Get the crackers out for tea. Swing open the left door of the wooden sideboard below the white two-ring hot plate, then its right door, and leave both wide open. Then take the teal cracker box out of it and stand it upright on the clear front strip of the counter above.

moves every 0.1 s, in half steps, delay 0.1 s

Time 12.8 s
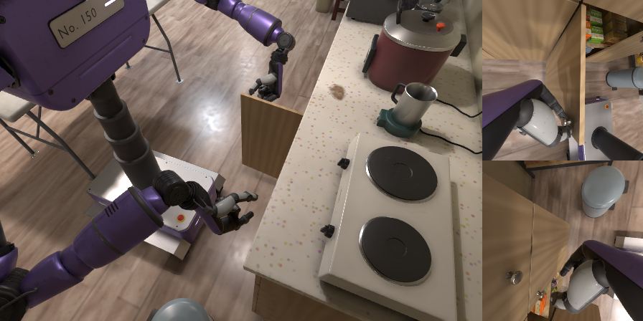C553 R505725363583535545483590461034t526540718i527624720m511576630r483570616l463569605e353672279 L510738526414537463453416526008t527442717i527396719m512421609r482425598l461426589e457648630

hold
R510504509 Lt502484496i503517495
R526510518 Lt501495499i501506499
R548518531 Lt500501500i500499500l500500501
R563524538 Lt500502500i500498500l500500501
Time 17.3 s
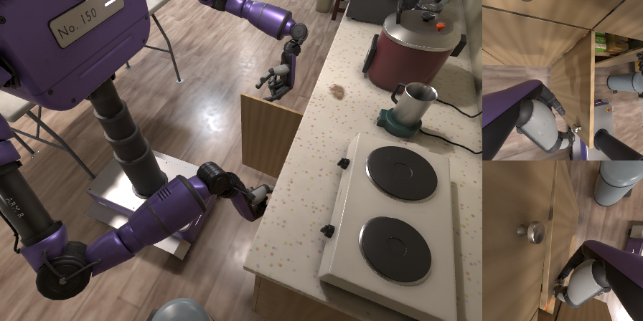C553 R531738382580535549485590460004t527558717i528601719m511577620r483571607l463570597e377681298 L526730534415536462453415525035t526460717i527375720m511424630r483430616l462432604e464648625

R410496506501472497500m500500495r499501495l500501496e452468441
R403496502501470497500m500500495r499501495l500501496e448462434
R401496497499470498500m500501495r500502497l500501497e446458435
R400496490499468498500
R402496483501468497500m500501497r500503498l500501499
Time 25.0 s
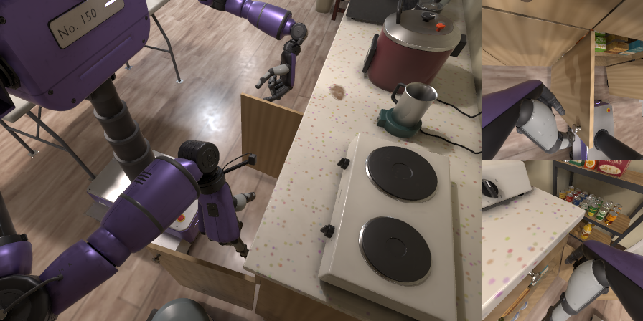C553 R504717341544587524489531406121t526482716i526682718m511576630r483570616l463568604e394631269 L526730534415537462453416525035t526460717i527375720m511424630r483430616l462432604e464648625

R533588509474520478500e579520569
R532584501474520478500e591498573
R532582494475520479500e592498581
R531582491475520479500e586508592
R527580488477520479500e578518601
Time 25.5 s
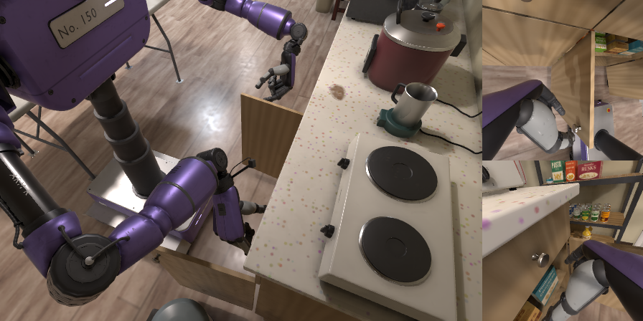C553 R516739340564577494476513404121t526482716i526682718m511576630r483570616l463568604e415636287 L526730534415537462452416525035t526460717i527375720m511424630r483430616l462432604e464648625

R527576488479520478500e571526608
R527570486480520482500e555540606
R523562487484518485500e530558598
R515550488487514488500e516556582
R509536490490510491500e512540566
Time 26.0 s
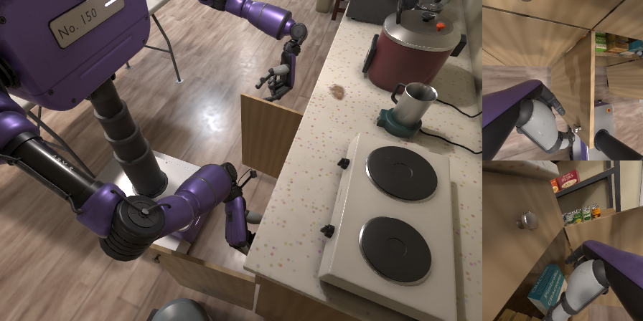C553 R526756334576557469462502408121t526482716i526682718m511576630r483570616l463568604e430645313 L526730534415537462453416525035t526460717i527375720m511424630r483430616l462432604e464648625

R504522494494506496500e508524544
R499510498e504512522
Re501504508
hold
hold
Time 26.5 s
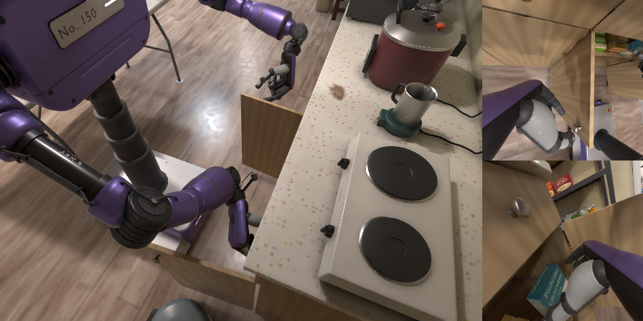C553 R527760333577552464458500409121t526482716i526682718m511576630r483570616l463568604e432650322 L526730534415536462453415525035t526460717i527375720m511424630r483430616l462432604e464648625

hold
hold
R496500500
hold
hold
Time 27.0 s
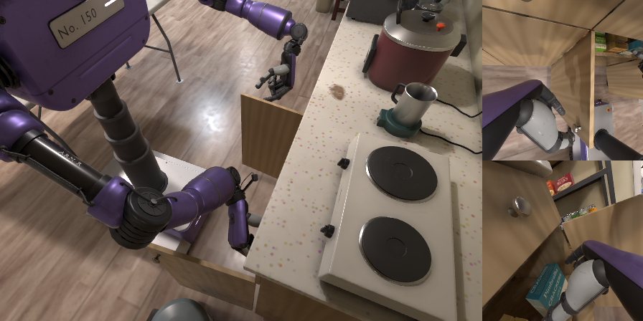C553 R527760333577553464458500409121t526482716i526682718m511576630r483570616l463568604e432650321 L526730534415536462453415525035t526460717i527375720m511424630r483430616l462432604e464648625

hold
R511498494501504504500
R526500488502506506500
R542500480501506504500
R544502475500502500500
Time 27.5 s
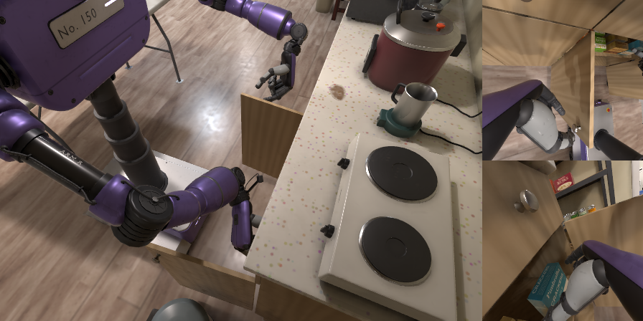C553 R531761331575555463456499410121t526482716i526682718m511576630r483570616l463568604e433650323 L526730534415536462453416525035t526460717i527375720m511424630r483430616l462432604e464648625

R538502475499496496500
R525500482499494492500
R509498490
R501498497499496498500
hold
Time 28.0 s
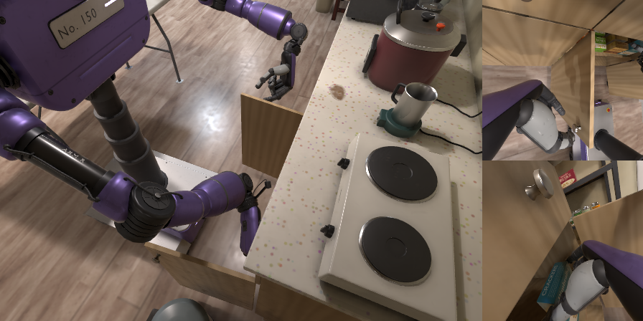C553 R539762326577552463457500410121t526482716i526682718m511576630r483570616l463568604e434651325 L526730534415536462453415525035t526460717i527375720m511424630r483430616l462432604e464648625

hold
hold
hold
R497496499
hold
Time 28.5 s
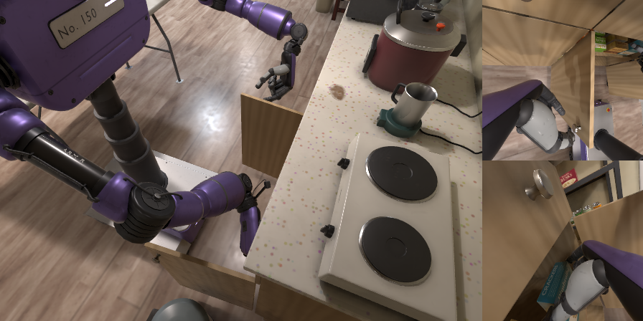C553 R539762326577552464458500409121t526482716i526682718m511576630r483570616l463568604e434650325 L526730534415536462453415525035t526460717i527375720m511424630r483430616l462432604e464648625

hold
hold
R498496501t500504501i500496501
hold
Rt500506501i500496501
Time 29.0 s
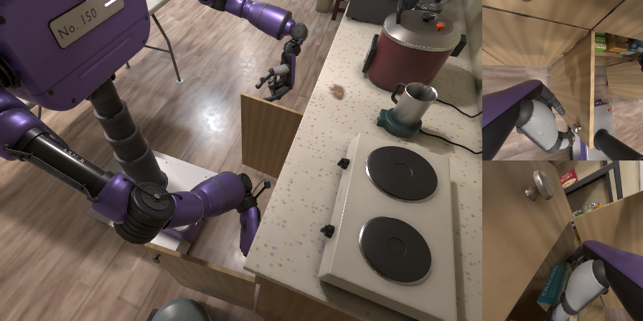C553 R539761326577552464458500409117t526485717i527679718m511576630r483570616l463568604e434650324 L526730534415536462453415525035t526460717i527375720m511424630r483430616l462432604e464648625

Rt500506500i500492501
Rt500506500
Rt500505500i500494500
Rt500505500i500496500
Rt500505500i500495500
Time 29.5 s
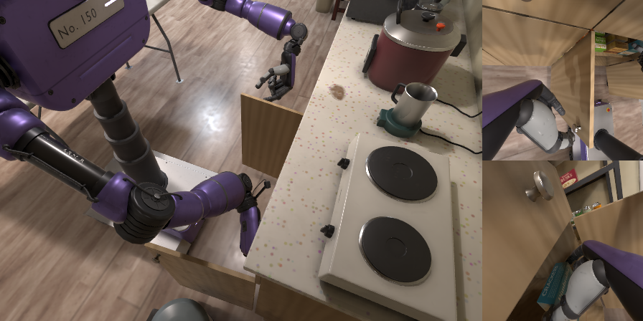C553 R539761326577552464458500409102t527494718i527669720m511576630r483570616l463568604e434650324 L526730534415536462453415525035t526460717i527375720m511424630r483430616l462432604e464648625

R498498501t500505500i500495500
Rt500505500i500496500
Rt499500500i499496500
Rt500504501
Rt500514501i500487501m500500496r500501496l500501496
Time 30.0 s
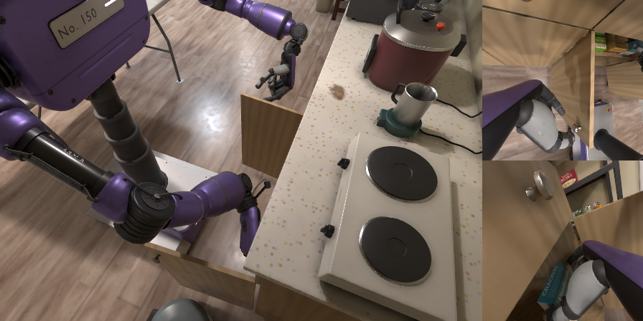C553 R539761326577552464458500409094t527499718i526662719m511576630r483570616l463568604e434650325 L526730534415536462453415525035t526460717i527375720m511424630r483430616l462432604e464648625

Rt500524501i501478501m500499494r500500495l501501495
Rt501526501i502475501m500499494r500500495
Rt501527501i502474501m500500494r500500495l501501496
Ri501474501m500500494r500501495l501501496
Rm500500495r500501495l501501496
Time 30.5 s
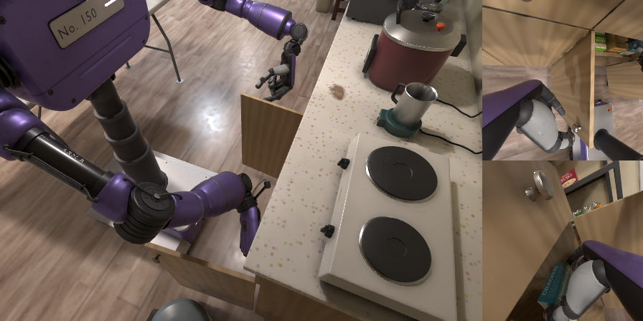C553 R539761326577552464458500409089t527502718i527660720m511576621r483571608l463570598e434650324 L526730534415536462453415525035t526460717i527375720m511424630r483430616l462432604e464648625

Rm500500495r499501495l500501496
R498492501m500500495r499501495l500501496
R496482501m500501495r499501495l500501496
R493468503
R486460508i502475501m500502497r500502497l500501497
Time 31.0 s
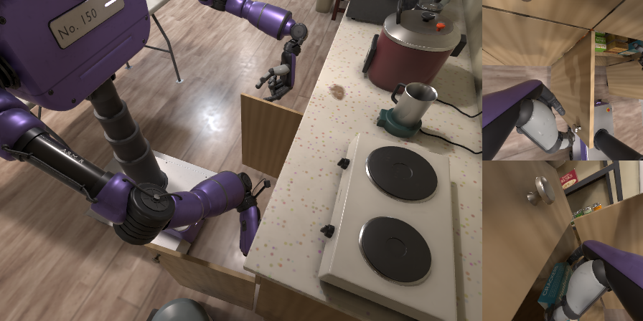C553 R538759326577552464458500409089t526502718i526660720m511576612r483572601l462572591e434649324 L526730534415536462453415525035t526460717i527375720m511424630r483430616l462432604e464648625

R473456514
R459456522m500502498r500503498l500501499
R440456533499502498500
R426456541e511478502
R418454548e516476509
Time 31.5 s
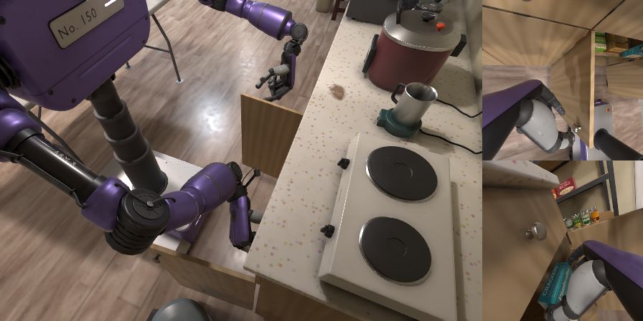C553 R527748332577553465458501409091t526502718i526660720m511579609r483575598l461573589e434643316 L526730534415536462453415525035t526460717i527375720m511424630r483430616l462432604e465648625

R420446549497504499500e514482508
R425438545e524468512
R436424539e528454513
R449412534e537432518
R459406526e548404531
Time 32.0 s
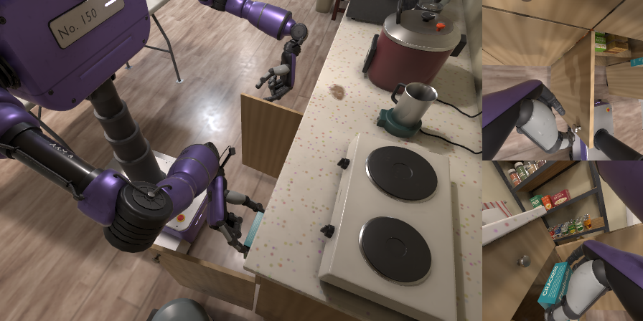C553 R506731344578553465458501409091t526502718i526660720m511579609r483575598l461573589e438631314 L526730534415536463453415525035t526460717i527375720m511424630r483430616l462432604e465648625

R469402520e551388539
R474396516496504501500e544384537
R477392513e535380530
R483388513496504501500e524384523
R488388509496504501500e513394517
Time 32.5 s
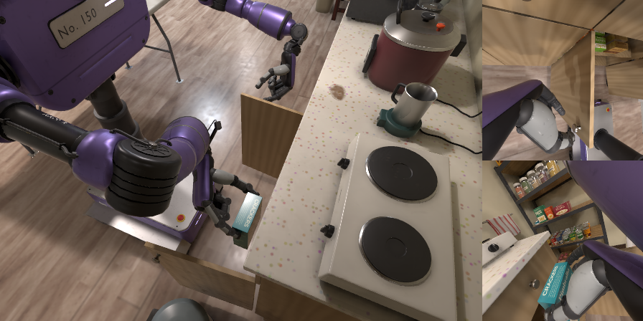C553 R498704349578552466460501409091t526502718i526660720m511579609r483575598l461573589e449601320 L526730534415536462453415525035t526460717i527375720m511424630r483430616l462432604e464648625

R492386507e504398511
R496386506498502501500e496396501
R500384504e489400498 Le513522484
R501388502e483408496
R508382499497502497500
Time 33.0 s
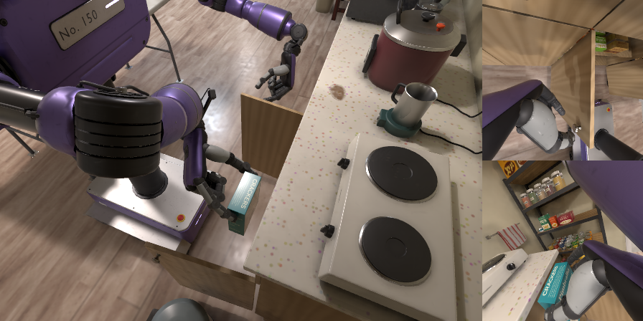C553 R497674350578553467460501408091t525502718i526660720m511579609r483575598l461573589e449572321 L526731534415536462453415525035t526460717i527375720m511424630r483430616l462432604e464649625

R512386498
R519388495497500499500
R527390492497498497500
R533392490
R542398486499498496500t503526501r499501499
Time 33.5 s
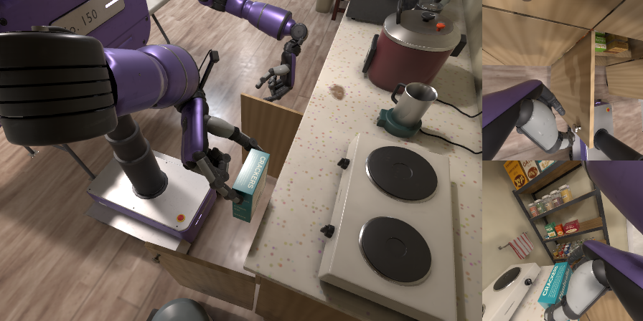C553 R502645349578554467461500408091t526502718i526660720m511579609r483575598l461573589e440547316 L526730534415536462453415525035t526460717i527375720m511424630r483430616l462432604e464649625

R559408480499498496500
R574428474499498496500e473448495
R588458471498496494500e488466507
R592484472498494494500e504500505
R582514473e518536497
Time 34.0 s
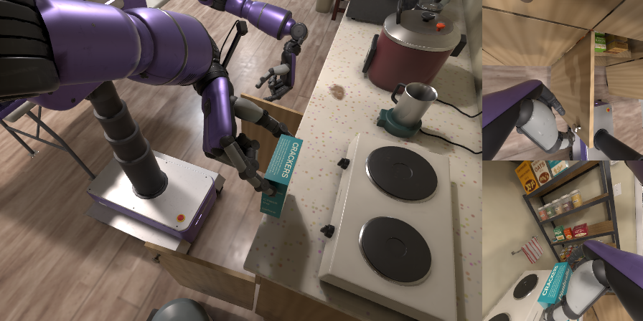C553 R522627342578554468463500407091t527502718i526660720m511579609r482575598l461573589e431531313 L526730534415536462453416525035t526460717i527375720m511424630r483430616l462432604e464648625

R566524477499496496500e524556489
R546524485
R527516492
R508508499
hold
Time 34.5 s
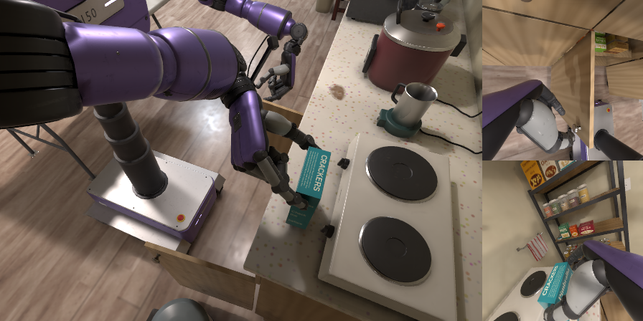C553 R537632337579553469464499407091t527502718i526659720m511579609r482575598l461573589e434538313 L526730534415537462453416525035t526460717i527375720m511424630r483430616l462432604e464648625

hold
R496498501501498497500
hold
hold
R496508501
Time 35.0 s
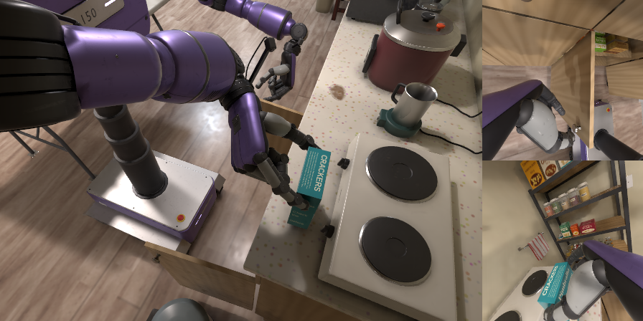C553 R537632337580552470465500406091t527502718i526660720m511579609r482575598l461573589e434538312 L526730534415536462453415525035t526460717i527375720m511424630r483430616l462432604e464648625

R496520501
R496524501
R496520501
R496514501
R496510501
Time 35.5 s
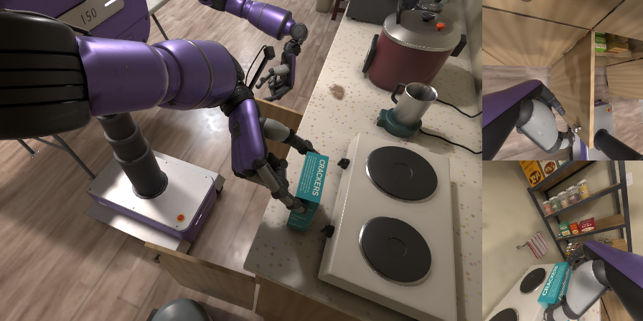C553 R537638338580552470465500406091t527502718i526660720m511579609r482575598l461573589e435541312 L526730534415536462453415525035t526460717i527375720m511424630r483430616l462432604e464648625

hold
hold
hold
R497502499t501520501i500481501
Rt500507501i500494501
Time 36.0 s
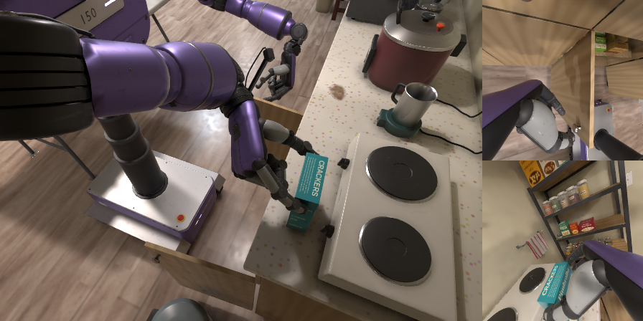C553 R537639338580552470465500406091t527502718i527659720m511579609r482575598l461573589e436542313 L526730534415536462453415525035t526460717i527375720m511424630r483430616l462432604e464648625

Rt500499500i500501500l500500501
Rt500498500i500502500l500500501
Rt500498500i500503500l501500500
Rt499497500i500503500l501500500
Rt499489500i500512500m500498509r500497507l501497506
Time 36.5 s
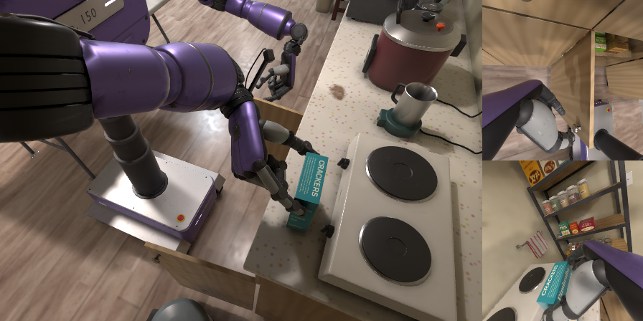C553 R537639337580552470465500406097t528498718i527664720m511579609r482575598l461573589e436542312 L526730534415536462453415525035t526460717i527375720m511424630r483430616l462432604e464648625

Rt500487499i500516498m500496513r500498506l501498505
Rt500490498m500497513r500497511l502497509
Rm500500510r500499507l501500506
Rm500501507r500501506l500501505
Rr500500504l501500503
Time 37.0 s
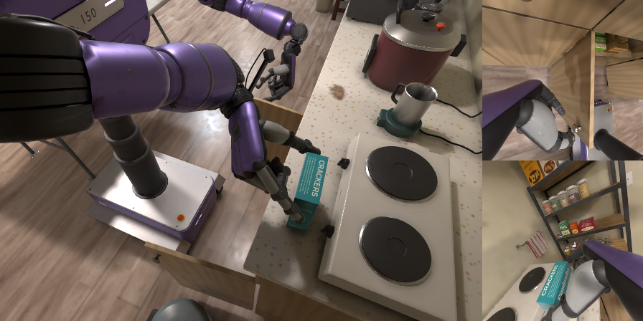C553 R537639337580552470465500406118t527484716i527680718m511576627r482572610l462570599e436542312 L526730534415536462453415525035t526460717i527375720m511424630r483430616l462432604e464648625

Rl501500502
Rm500500501r500499502l501499502
Rr500499502l501499502
Rr500499502
Rl501499501
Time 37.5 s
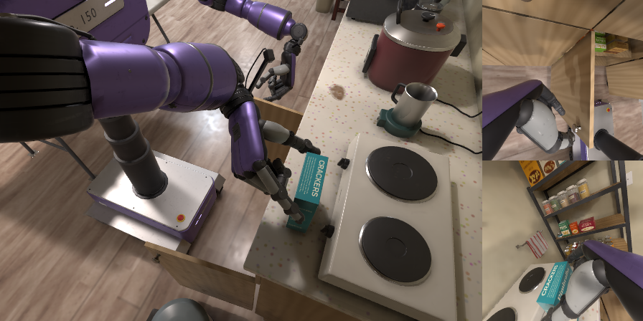C553 R537639337580552470465500406118t527483716i527680718m511576630r483571614l463569603e436542312 L526730534415536462453415525035t526460717i527375720m511424630r483430616l462432604e464648625

hold
hold
hold
hold
hold
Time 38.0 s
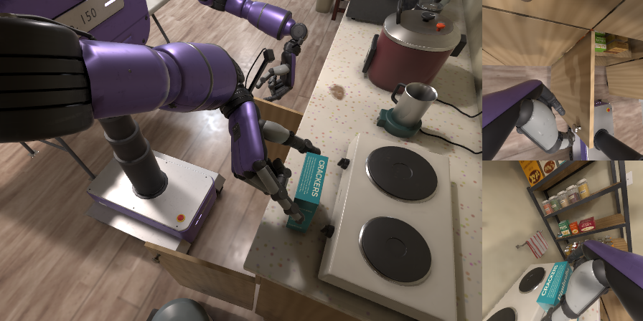C553 R537639337580552470465500406118t527483716i527680718m511576630r483571615l463568604e436542312 L526730534415536462453415525035t526460717i527375720m511424630r483430616l462432604e464648625

R497496503
R485490506
R472480511
R457472516
R446466520
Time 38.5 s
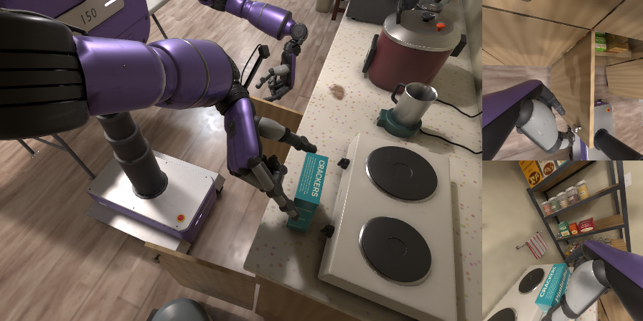C553 R533636339580552471465500406118t527483716i527680718m511576630r483571615l463568604e435541312 L526730534415536462453415525035t526460717i527375720m511424630r483430616l462432604e464648625

R430464529
R416462534
R407464537e492460524
R406468540e489438545
R412470539e487430556
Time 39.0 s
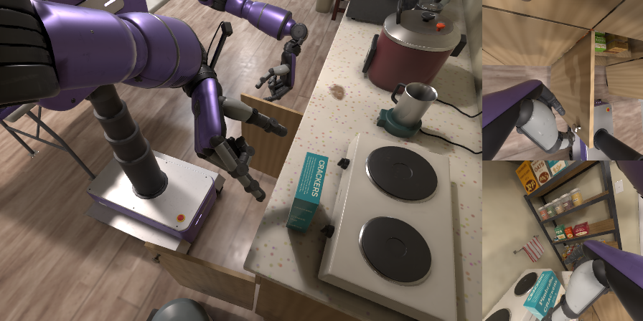C553 R512627347581551472466501406118t527483716i527680718m511576630r483571615l463568604e430531312 L526730534415536462453415525035t526460717i527375720m511424630r483430616l462432604e464649625

R421474534e488442554
R441480524e489452545
R458486518e489462538
R478494510e493480522
hold
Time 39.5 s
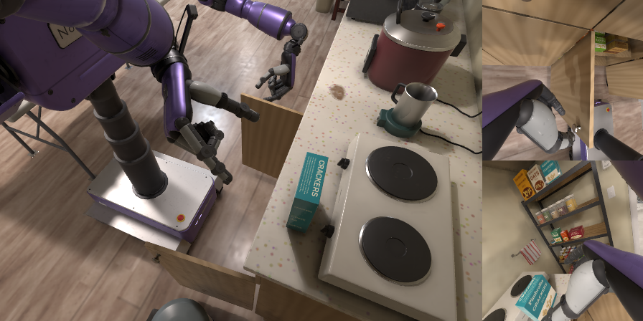C553 R495621354581551471466501406118t527483716i527680718m511576630r483571615l463568604e425514326 L526730534415536462453415525035t526460717i527375720m511424630r483430616l462432604e464648625

R498500501500502504500
hold
R497498503
hold
hold
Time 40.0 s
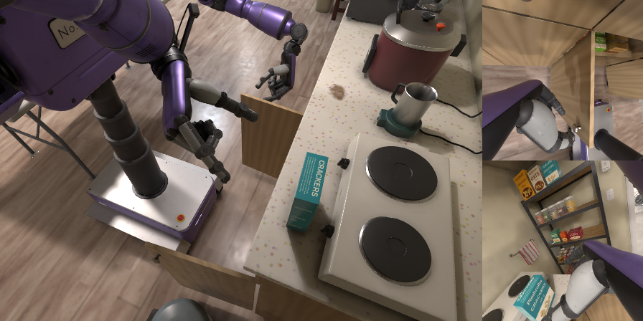C553 R495621354580552470465500406118t527483716i527680718m511576630r483571615l463568604e425512328 L526730534415536462453415525035t526460717i527375720m511424630r483430616l462432604e464648625

hold
hold
hold
hold
hold
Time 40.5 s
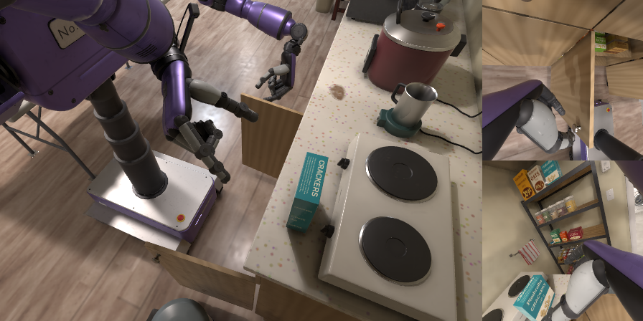C553 R495621354580552470465500406118t527483716i527680718m511576630r483571615l463568604e425512328 L526730534415536462453415525035t526460717i527375720m511424630r483430616l462432604e464648625

hold
hold
hold
hold
hold
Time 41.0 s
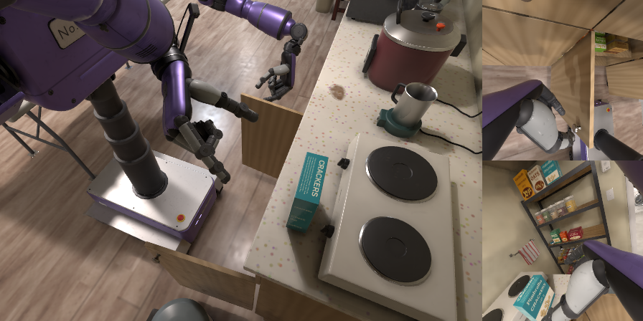C553 R495621354580552470465500406118t527483716i527680718m511576630r483571615l463568604e425512328 L526730534415536462453415525035t526460717i527375720m511424630r483430616l462432604e464648625

hold
hold
hold
hold
hold
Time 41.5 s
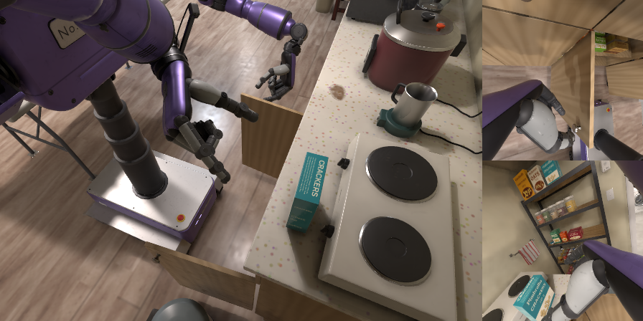C553 R495621354580552470465500406118t527483716i527680718m511576630r483571615l463568604e425512328 L526730534415536462453415525035t526460717i527375720m511424630r483430616l462432604e464648625

hold
hold
hold
hold
hold
